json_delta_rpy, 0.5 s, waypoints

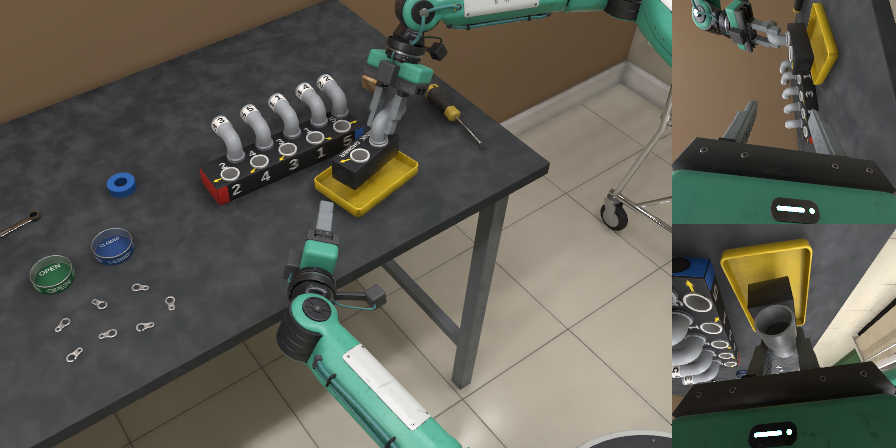R 635 -465 124, 25 43 -86, -82 56 4, 27. L 713 -195 138, 2 -99 -12, 21 12 -97, 66. Camera 592 586 1002, 8 -67 -74, -99 -10 -2

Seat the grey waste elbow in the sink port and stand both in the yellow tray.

{"right": {"position": {"x": 1.0, "y": 0.5, "z": -12.6}, "rotation": {"roll": 0.0, "pitch": -0.2, "yaw": 0.0}, "grip": 0.00}, "left": {"position": {"x": -0.1, "y": 0.2, "z": 0.1}}}
